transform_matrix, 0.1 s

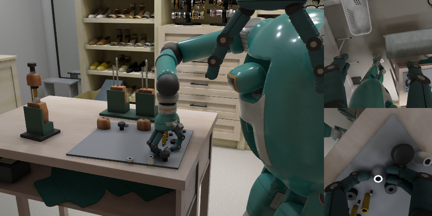R 371 -82 6, 0 0 -100, 89 46 0, 28, tips 0 -23 129, 12 22 130, -12 22 130. L 301 437 380, -1 0 -100, 82 -58 -1, 126, tips 0 75 145, 12 -74 147, -12 -74 147. Base. Camera 485 837 466, -10 -95 -31, -99 10 0
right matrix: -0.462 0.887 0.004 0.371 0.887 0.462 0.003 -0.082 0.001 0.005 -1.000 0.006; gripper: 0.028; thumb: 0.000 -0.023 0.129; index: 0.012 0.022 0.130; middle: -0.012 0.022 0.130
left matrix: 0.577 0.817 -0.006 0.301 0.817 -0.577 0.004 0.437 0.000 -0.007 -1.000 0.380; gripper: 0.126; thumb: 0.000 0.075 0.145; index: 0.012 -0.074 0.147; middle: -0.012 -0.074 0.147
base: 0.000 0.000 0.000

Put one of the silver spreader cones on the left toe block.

right matrix: -0.462 0.887 0.003 0.370 0.887 0.462 0.001 -0.082 0.000 0.003 -1.000 0.005; gripper: 0.020; thumb: 0.000 -0.020 0.129; index: 0.012 0.016 0.131; middle: -0.012 0.017 0.131
left matrix: 0.577 0.817 -0.006 0.301 0.817 -0.577 0.004 0.437 0.000 -0.007 -1.000 0.381
